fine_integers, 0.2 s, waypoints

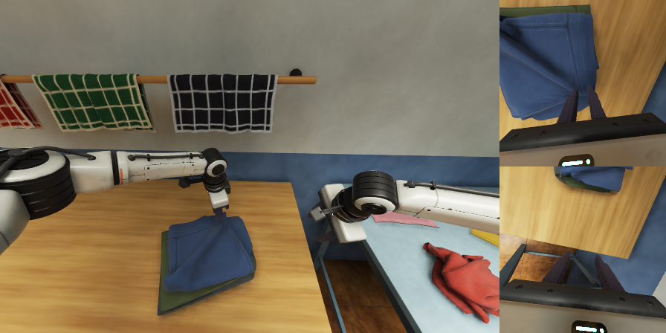R 496 -206 957, 42 6 -90, 90 12 43, 61. L 592 118 908, 19 8 -98, 90 38 21, 22. Base. Head 0 32. Camera 160 0 1387, 85 0 -53, 0 -100 0
49627,-20586,95708,18476,21173,4741,6095,59209,11777,90797,16587,25133,2652,2241,0,0,0,-16,5592

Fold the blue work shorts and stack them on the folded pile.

49620,-20574,95699,18475,21173,4737,6095,59140,11772,90767,16587,25119,2658,2241,-23,4,3,-21,5593
